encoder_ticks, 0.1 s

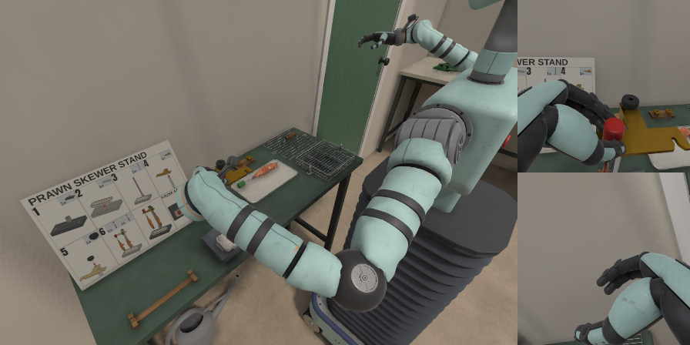R joints 6 78 17 110 127 -50 66, 447 -326 470, 20 93 -31, 98 -21 0, 49, tips 13 8 105, 20 71 105, 5 70 105. L joints -16 66 33 94 134 -76 31, 368 498 302, 16 -74 -66, -98 -19 -2, 19, tips 13 -22 105, 20 -53 106, 6 -53 105. Torso joints 375. Base. Camera -70 770 727, 57 -53 -63, -69 -72 -2
2122,2939,2242,3303,3493,1479,2800,49,13,8,105,20,71,105,5,70,105,1861,2805,2424,3112,3577,1179,2402,19,13,-22,105,20,-53,106,6,-53,105,375,0,0,2048

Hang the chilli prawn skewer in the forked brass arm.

2122,2939,2242,3303,3493,1479,2800,50,13,8,105,20,71,105,5,70,105,1862,2806,2424,3111,3579,1178,2402,23,13,-20,105,20,-56,106,6,-56,105,375,0,0,2048
